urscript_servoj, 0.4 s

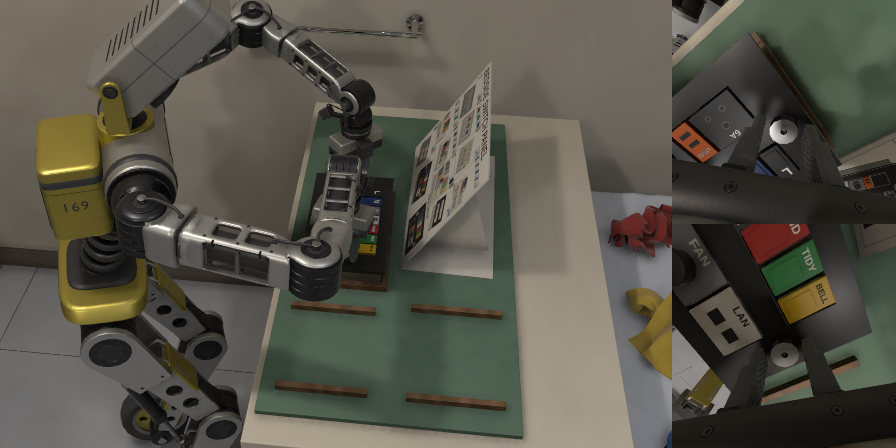R joints 88 35 -95 105 87 -85 -166, 420 -115 88, 0 -1 -100, 83 -56 0, 37. L joints 100 25 -112 82 -79 73 166, 505 118 87, 0 0 -100, 93 37 0, 38. Torso joints 402. Base. Camera 99 -1337 1311, 18 72 -67, 97 -24 1
servoj([1.5320, 0.6130, -1.6523, 1.8374, 1.5114, -1.4843, -2.8946]) # right
rq_move(168) # right
servoj([1.7392, 0.4325, -1.9619, 1.4322, -1.3702, 1.2782, 2.8886]) # left
rq_move(166) # left
set_torso([0.402])
set_base([0.000, 0.000, 0.0000])

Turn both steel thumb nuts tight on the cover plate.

servoj([1.5314, 0.6130, -1.6517, 1.8373, 1.5114, -1.4842, -2.8934]) # right
servoj([1.7389, 0.4326, -1.9613, 1.4323, -1.3706, 1.2786, 2.8898]) # left
set_base([0.000, 0.000, -0.0001])
